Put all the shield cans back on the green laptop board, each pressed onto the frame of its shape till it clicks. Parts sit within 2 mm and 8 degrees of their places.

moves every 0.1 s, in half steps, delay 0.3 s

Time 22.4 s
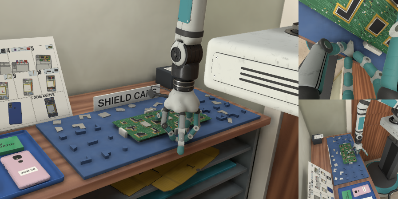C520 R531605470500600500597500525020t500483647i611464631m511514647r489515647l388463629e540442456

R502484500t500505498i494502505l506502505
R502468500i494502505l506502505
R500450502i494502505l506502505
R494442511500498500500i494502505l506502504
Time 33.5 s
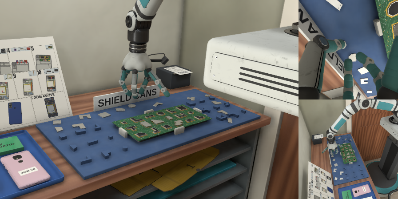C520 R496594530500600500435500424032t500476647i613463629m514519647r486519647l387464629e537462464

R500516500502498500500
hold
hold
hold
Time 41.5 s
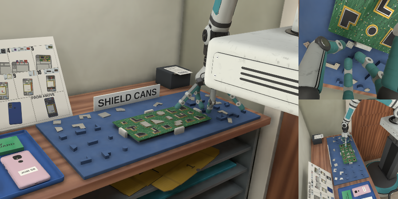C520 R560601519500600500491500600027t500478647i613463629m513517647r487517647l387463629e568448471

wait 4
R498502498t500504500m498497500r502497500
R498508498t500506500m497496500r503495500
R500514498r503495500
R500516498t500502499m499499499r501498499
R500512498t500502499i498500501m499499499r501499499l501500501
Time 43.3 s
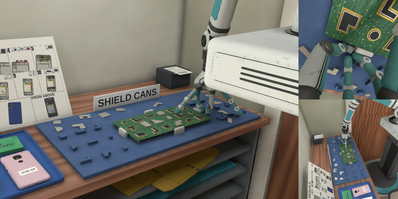C520 R559605519500600500491500600015t500486647i613463629m510513647r491512646l388463630e568452472

Rt500499499m500500499r504496500
Rt500499499r505495502
Rt500506498i499500501m497496498r502498498l499500499
Rt500507498i496501503m496495498r502499496l502501502
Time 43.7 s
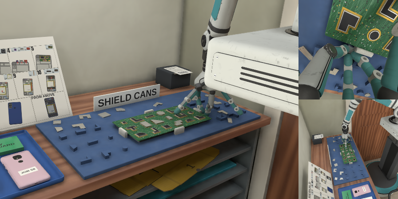C520 R559605519500600500491500600007t500490647i613463629m508511648r494508647l389464631e568452472

Ri494502505r501500495l504501503
R500498498i494502505l504501504
R500484498i494502505l504501503
R500464498i494502505l505502504
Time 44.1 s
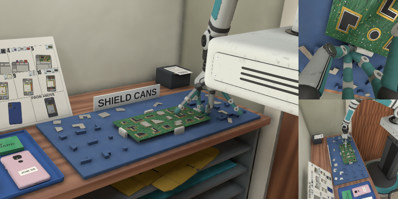C520 R559605519500600500491500600002t500491646i612464630m508510646r496505648l390464632e568452472

R493442494i494502505
R480434488l505501503
R442446473500498500500i499501501l503501502
R407468459500494500500i502500498l503501502
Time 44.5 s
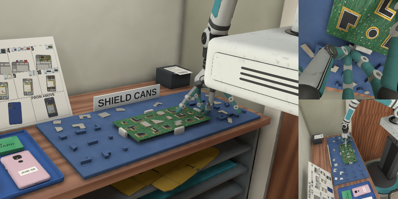C520 R559602519500600500491500600003t500492646i604466636m508510647r495505646l395466636e568449471

R384486450500494498500i503499498l503501502
R379496447500494500500i501499499
R379498447500494500500i498500501
R380498447500494502500i499500500
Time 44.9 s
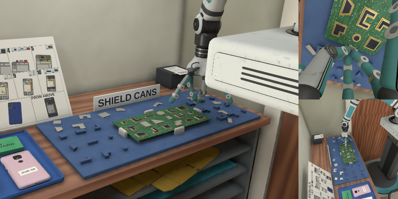C520 R548591514500600500489500599003t500492646i601467639m508510647r495505646l399467639e562440464

R379498447500492502500i499501501
R380500447500492502500i498501501
R390502451500494502500
R403508458500496502500
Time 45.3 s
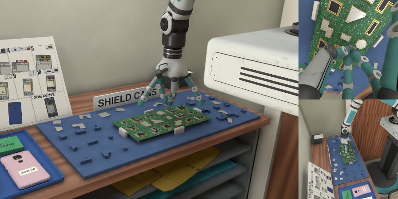C520 R522591503501600501485500599003t500492646i601467639m508510647r495505646l402468640e546440458

R423522467500496502500i498501501l501500500
R446534476
R472536488
R491530496500498500500
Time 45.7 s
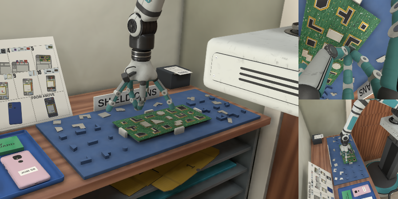C520 R497592493500600501480499598003t500492646i599468640m508510647r495505646l402468640e533443451

R500516498
R502504498
hold
hold
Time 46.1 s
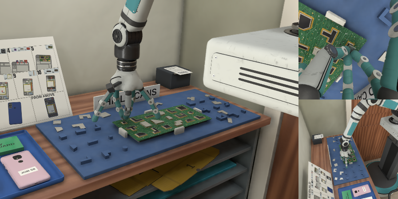C520 R489599490501600500479500598003t500492646i598469640m508510647r495505646l403468641e527450450

hold
R504498501
R506498501
hold
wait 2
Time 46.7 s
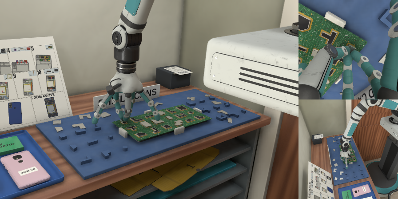C520 R489600489500600500478500598003t500492646i598469640m508510647r495505646l403468640e527450450

R502500500500494502500
R502502500500488502500
R502506498
R502508498500496500500
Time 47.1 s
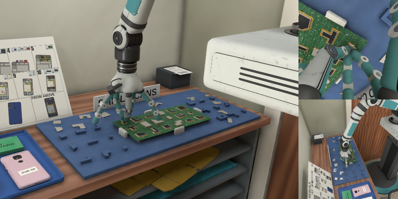C520 R490600490500600500478500598003t500492646i598469640m508510647r495505646l403468640e527450450

R502514498
R502518500
R502524498
R504532499
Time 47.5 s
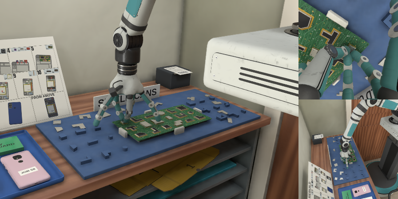C520 R490601490500600500473500596003t500492646i598469640m508510647r495505646l403468640e527451451

R504532499
hold
hold
R504516499t500501499i501499499m498497498r501500499l498500499
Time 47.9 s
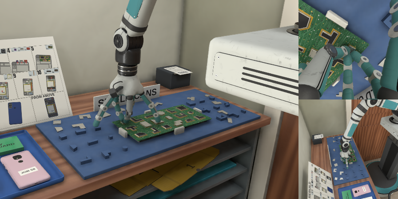C520 R490602490499600501473499596003t500492646i598469640m507510646r495505645l403468640e526452451

R504502499t500494501i507497495m502502500r497506501l493498496
R502494498t500485502i513496491m506508500r493511501l487496491
R502484498t500487501i513496490m507510501r493511501l487496490
R504470499t500487501i509497493m506509501r493511501l491497492
R504462501500504500500t500494500
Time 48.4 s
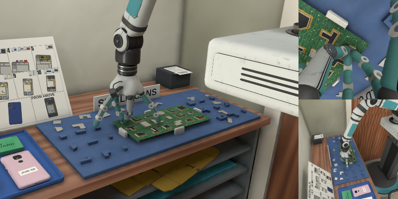C520 R490602490499600500473500596004t500492645i599468639m507510646r494506645l401468639e527452451

R502460509500516500500i504499497
R498462520500530500500i502499498
R495472534500550500500
R492484545500568500500
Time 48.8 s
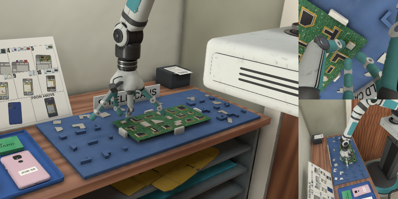C520 R490597490500600500474500596031t500476647i611464631m514520647r487518646l388464630e528448450

R492492554500580500500
R492494558500586500500
R490498555500588500500
R490500555500588500500
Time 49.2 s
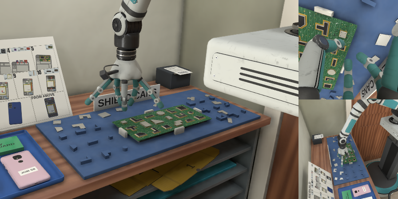C520 R488591496500600500508500600034t500475647i613463629m515521647r486520647l387464629e530447451

R492506556500588500500
R490510555502586500500
R491520549502576500500
R493530541502564502500
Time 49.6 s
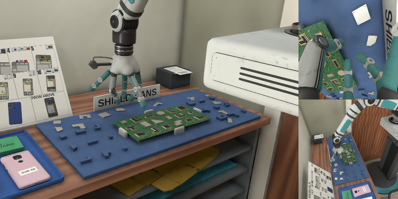C520 R486591508500600500566500575034t500475647i613463629m515521647r486520647l387464629e530453455

R498542528500546502500
R498548518500528500500
R501542506502514500500
R502530500502504500500
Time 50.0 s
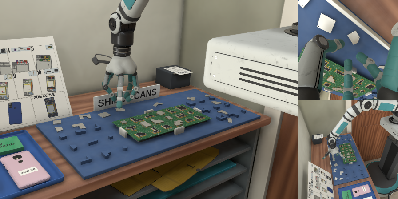C520 R484595519500600500596500528034t500475647i613463629m515521647r486520647l387463629e530463460

R502514498
hold
hold
hold
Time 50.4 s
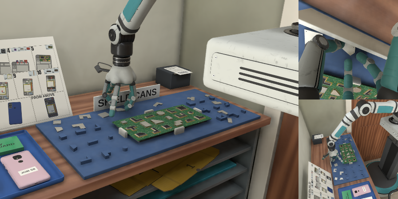C520 R483604521500600500599500514034t500475647i613463629m515521647r486520647l387464629e529472462

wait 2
Rt500504500m498497500r502497500
R502500498t500506500m497495500r503496500
Rr503496500
Rt500506500m497495500r503495500
Rt500502499m499498499r501499499
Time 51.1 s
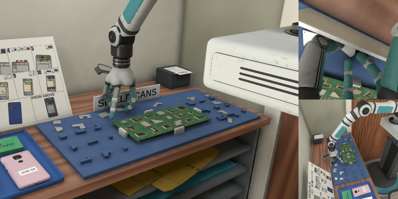C520 R483605521500600500599500515033t500476647i613463629m515520647r486520647l387464629e529473462

Rt500504497i498501501m497496497r502497498l502501502
Rt500504497i495502504m497496497l504501504
R500496500i494502505l506502505
R502484498i494502505m499499499l506502505
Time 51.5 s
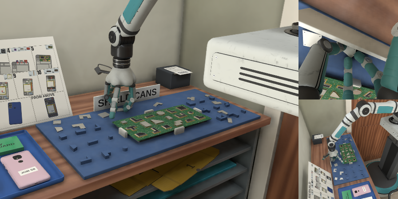C520 R483605521500600500599500515023t500482647i613463629m512517648r489515647l387464629e529473462

R503464497i494502505l506502505
R506442491500498500500i494502505l506502505
R511430478500496500500i494502504l506502504
R522432445500488500500i494502504l506502504
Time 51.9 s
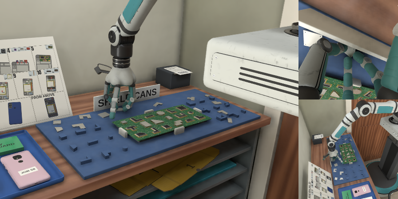C520 R483604521500600500599500515019t500484645i607465634m511514646r489514646l393465634e529472462

R533444415500482500500i496501502l505501503
R542466392500478500500i497501502l504501502
R546488381498476500500l503501502
R548498375498476500500i498501501
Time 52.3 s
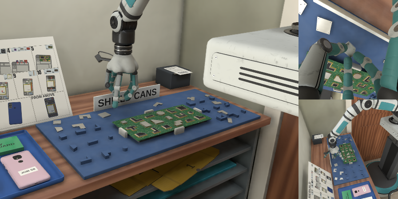C520 R485591516500600500598500519019t500484645i600468639m511515645r489514646l400467639e531457458

R547502379498476500500
R545510389498478500500
R541522405498480500500
R529538431498486500500
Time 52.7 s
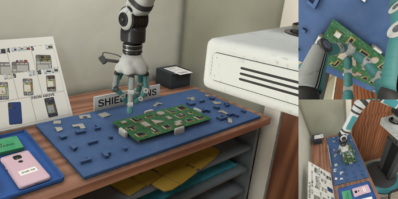C520 R494587491500600501593500536019t500484645i597468641m511515645r489514646l403468641e533440448

R517550459500492500500
R509546479500496500500i501500500
R506534493
R504518499
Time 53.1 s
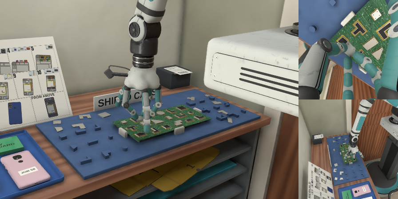C520 R502592471500600500587500548019t500484645i596469641m511515645r489514646l404469641e531436443

R504504501500500500500
hold
hold
R502500500
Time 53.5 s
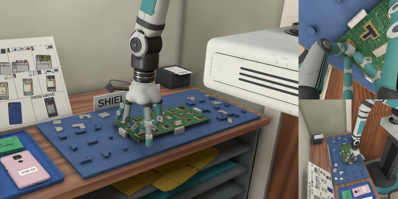C520 R503600469500600500587500550019t500484645i597469641m511515645r489514646l404469641e528441445

R500502500500502500500
R500506500
R502508500
R502512500
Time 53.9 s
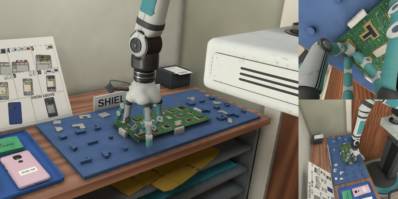C520 R503600469500600500587500550019t500484645i597469641m511515645r489514646l404469641e528441445

R502516500
R504522499
R504528499i498500501m499497500l501500501
R504528499t500502499i497501501m498496499r503498498l503501501
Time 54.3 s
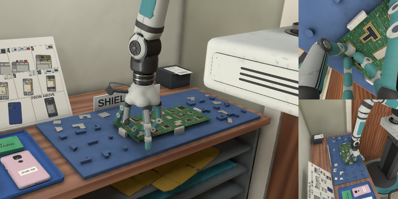C520 R502602469500600500587500549019t500485644i597469641m511515645r489514646l404469641e527443445

Ri496501502l504501502
Rt500502500i495501502
Ri496501502l504501502
R504524499
R504512499t500498501i504499498m500499500r502501499l497499498
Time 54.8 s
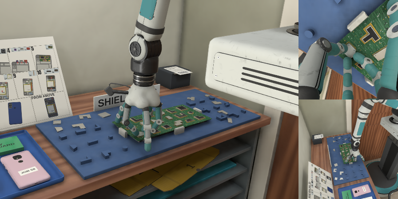C520 R502602469499600501587500550019t500485643i593470643m510516644r488514645l407470643e527443446

R504498499t500492503i515495491m504503502r498505501l485495491
R504490501t500487503i517495489m506507502r495509501l484495490
R504482501t500487503i516495489m506508502l487496491
R504470499500502500500i511497491m504505501l489497491
R500464502
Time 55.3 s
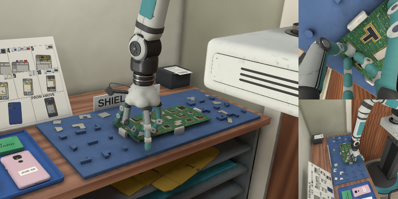C520 R502602469500600500587500550024t500481645i599468640m512517645r488516645l401468640e527443445

R488460518500506500500
R472460537500514500500i503499497
R455470558500522500500
R441484575500526500500
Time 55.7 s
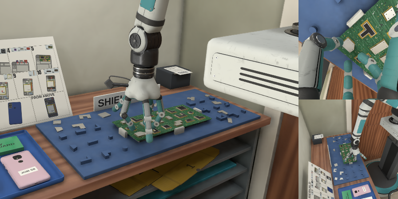C520 R502596469500600500587500548041t500471647i611464631m517523646r483523646l388464630e529439444

R432494586500530500500
R427498591500534500500i502499498
R425500590500534502500
R427504589500532502500
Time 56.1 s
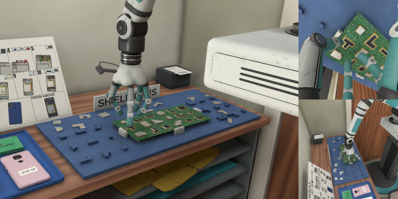C520 R491591483500600500594500533041t500471647i612464630m517523646r483523646l387464629e529440445

R438518577502528500500i500500499
R451534563502524500500
R469546540502514502500
R485550521502506502500i503499497
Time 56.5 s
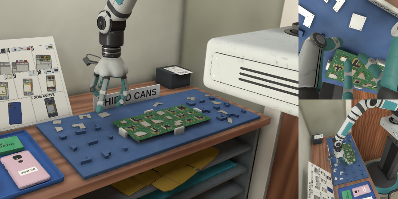C520 R475592502500600499600500509041t500471647i613463629m517523646r483523646l387464629e525453451

R497542505i504499496
R502530500i504499496
R502516498i504499496
hold
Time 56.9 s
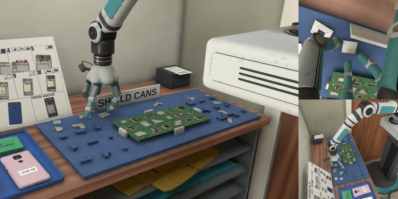C520 R469602509501600499600499500041t500471647i610464632m517523646r483523646l387464629e522469455

hold
hold
R502498500500502500500
Rt500502500i502499498m499499500r501499500
Rt500506500m497496500r503497500
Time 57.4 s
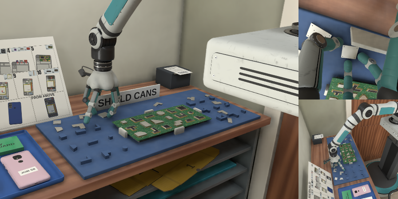C520 R469605509500600500600500500041t500471647i611464631m517523646r483523646l387464629e522473455

R502500500
Rt500506500m497496500r503497500
Rt500505500m497496500r503496500
Rt500502500m499500500
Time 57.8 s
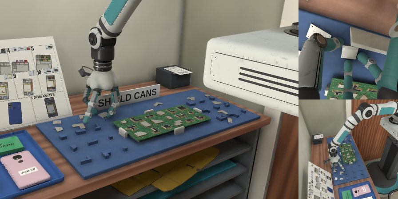C520 R469605509500600500600500499038t500473647i611464631m516522647r484522646l387464629e522473455

Rt500503498m499498499r501498499l501500500
Rt500506496i499500501m497496497r502497497l504501503
Ri496501503l506502505
Rt500505498i494502505m497496498r503496498l506502505
R504496499i494502505l506502505
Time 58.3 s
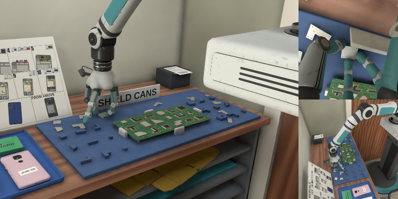C520 R469605510500600500600500499030t500478647i611464631m514519647r486519647l387464629e521473455

R504484499500498500500t500504499i494502505m497496499l506502505
R504468501i494502505l506502504
R508448502500496500500i494502504l506502504
R522436503500490500500i497501502l506502504
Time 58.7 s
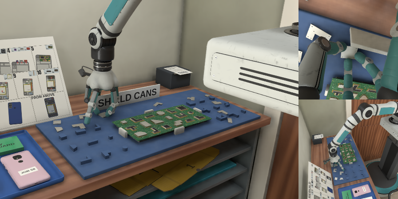C520 R469605509500600500600500499025t500481645i606465635m513517646r487518646l394466634e522473455

R545432508500474500500l507502504
R571440513500460500500i497501502l507502504
R594460518500446500500l507502504
R608482521498438500500
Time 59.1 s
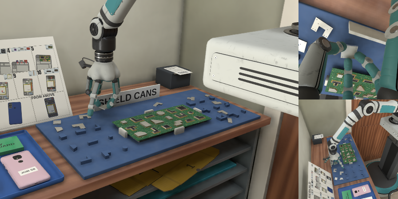C520 R471596510500600500600500503025t500481646i599468640m513517646r487518646l401468639e523465455

R614496523498434500500i498501501l504501502
R614500523500434500500
R614498523500434500500
R614498523500434500500i498501501
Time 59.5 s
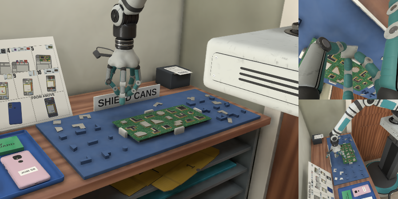C520 R489587513500600500592500539025t500481646i597468642m513517646r487518646l408470644e533452457

R612500522500434500500
R608502521500436498500i497501501
R598512519500442498500
R583526516500450500500i497501501
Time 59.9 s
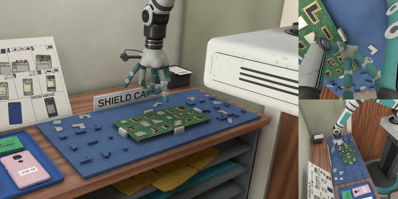C520 R513587519499600500563500578025t500481646i595469642m512517646r487518646l410471645e545446461

R557540510500466500500i497501502
R536548506500480498500
R516540501500490498500
R506530499
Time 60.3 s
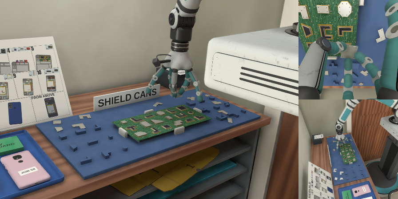C520 R533590523499600500525500597025t500481646i592470644m512517646r487518646l410471645e555446466

R502516498502498500500
Ri501500499
hold
hold
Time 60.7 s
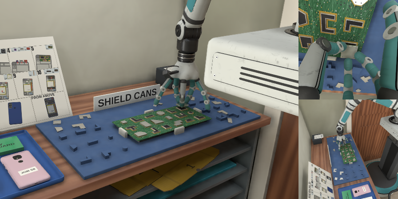C520 R538599524500600499516501599025t500481646i590471645m512517646r487518646l410471645e557452469

Ri499500500
hold
R499498496
hold
hold
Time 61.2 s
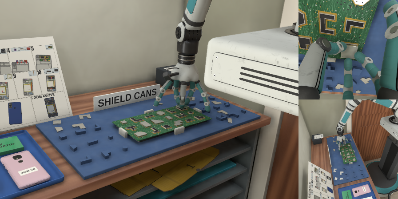C520 R538600524500600500515500599025t500481646i590471645m512517646r487518646l410471645e557452470

hold
R500498500500504500500
R500500500500508500500
R500504498
R500508498
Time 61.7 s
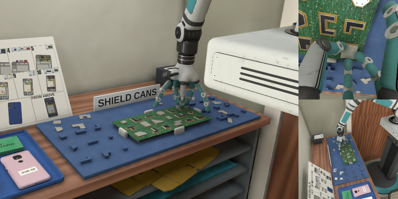C520 R538600524500600500515500599025t500481646i589471645m512517646r487518646l410471645e556452470

R500514498
R500518498
R500524498
R503530497
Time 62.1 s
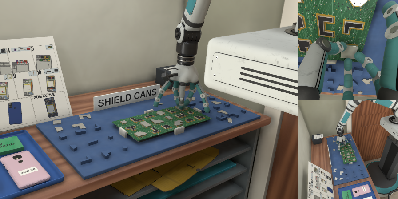C520 R538601524500600500518500598025t500481646i589471645m512517646r487518646l410471645e556453470

R503530497
hold
hold
R501514496t500504499i503499499m498498499l498500499
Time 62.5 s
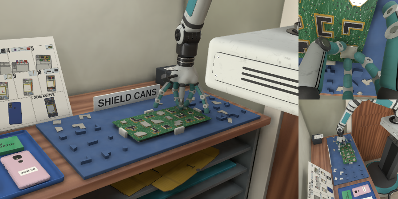C520 R538602524500600501518499598025t500481645i589471645m512516646r486517645l410471645e556455470

R501502496t500499500i511496494m501501500r501501500l489497494
R501492496t500494501i518494489m503504501r499504501l480494487
R503484497500502500500t500492501i517494488m504505501r498504501l483494489
R506478501500506500500t500493501i512496491r497504501l488496491
